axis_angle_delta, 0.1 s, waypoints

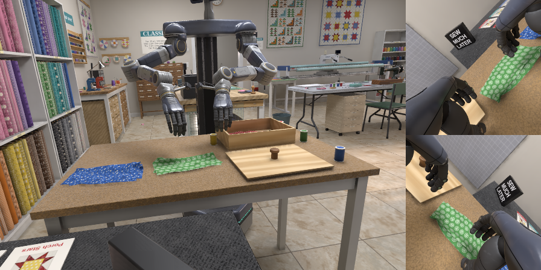R 603 -255 113, 6 1 -100, 96 26 6, 49, tips 14 15 124, 21 79 125, 4 78 125, -13 79 122, -28 81 110. L 600 -91 113, 9 -3 -100, -96 26 -9, 49, tips 15 -15 124, 21 -78 125, 4 -79 125, -13 -79 121, -28 -81 110. Base. Camera 1534 -301 360, -95 14 -28, 16 99 -5

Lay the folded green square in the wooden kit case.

right position: 1.6 -3.9 -1.8; rotation: -0.23 0.97 -0.08 1.4; gripper: 4.9; thumb: 0.0 0.0 0.0; index: 0.0 0.1 0.0; ring: 0.0 0.0 0.0; little: 0.0 0.0 0.0
left position: 1.6 -4.0 -1.7; rotation: 0.34 0.94 0.01 3.2; gripper: 5.0; thumb: 0.0 0.0 0.0; index: 0.0 0.0 0.0; middle: 0.0 0.0 0.0; ring: 0.0 0.0 0.0; little: 0.0 0.0 0.0
base: 0.1 0.0 0.0
